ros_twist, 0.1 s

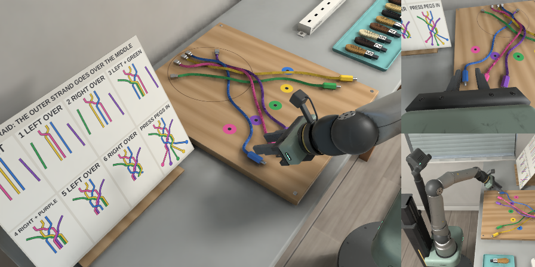R 434 322 56, 74 0 -67, -1 -100 0, 34. Camera 184 870 751, 41 -52 -75, -79 -61 0

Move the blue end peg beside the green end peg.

twist: {linear: {x: 0.004, y: 0.022, z: 0.005}, angular: {x: 0.00, y: 0.06, z: -0.08}}
gripper: {position: 0.034}
